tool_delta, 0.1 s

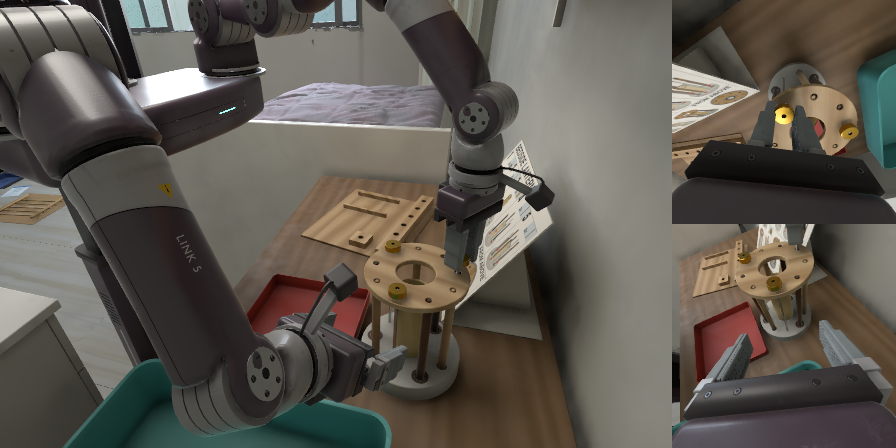R 15 372 333, 47 57 68, 82 1 -57, 94. L 180 356 480, 0 100 0, -80 0 -60, 26. Base. Camera 598, -2 52 86, 100 4 0

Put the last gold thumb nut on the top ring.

R500500500500500500500 L500500507500500500474 B500500500
